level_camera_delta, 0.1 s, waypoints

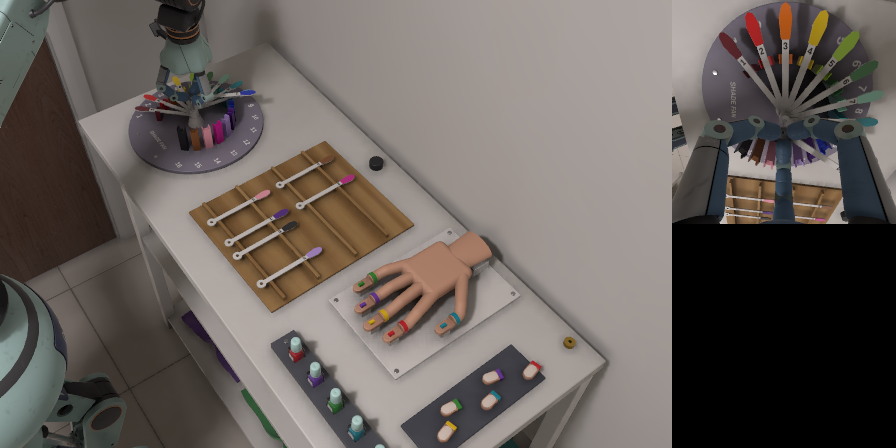R -277 957 1107, -5 100 0, 96 4 26, 10, tips 0 -13 133, 11 6 133, -12 6 133. Base. Camera 1829, 0 77 64, 100 0 0

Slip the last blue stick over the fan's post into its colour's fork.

R500508500500500500490t500503498i496498497m504498497 B500500500
